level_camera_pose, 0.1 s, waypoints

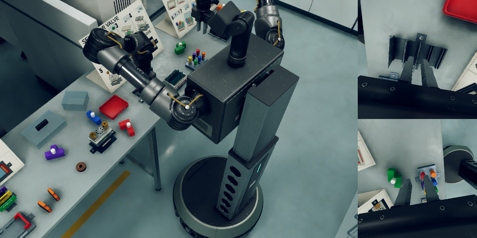R 117 1084 1375, -1 100 0, 80 0 -61, 27. L -163 1189 1067, 0 100 0, -79 0 61, 18. Base. Camera 1251, 0 80 59, 100 0 0
R529771594499600500580500439027 L459797517500600500421500561018 B500500500

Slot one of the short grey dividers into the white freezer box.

L459801517500600500420500560018 B500500499
